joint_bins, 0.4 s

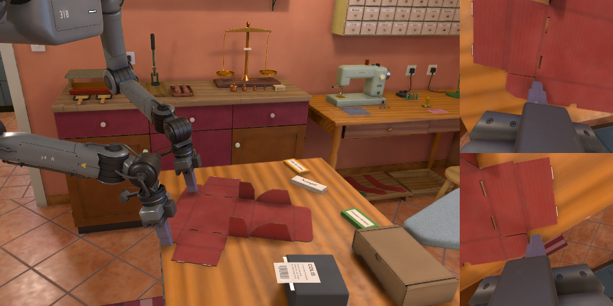R joints -18 6 -18 99 11 -68 9, 339 -173 23, 21 0 -98, -2 -100 0, 0. L joints -7 16 -38 95 -2 -71 42, 344 102 24, 21 -1 -98, -2 -100 0, 0. Torso joints 670. Base. Camera 596 -900 624, -12 90 -42, 99 14 2

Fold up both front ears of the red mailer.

132 129 123 122 133 130 130 0 130 126 129 122 127 131 127 0 128 128 128 128
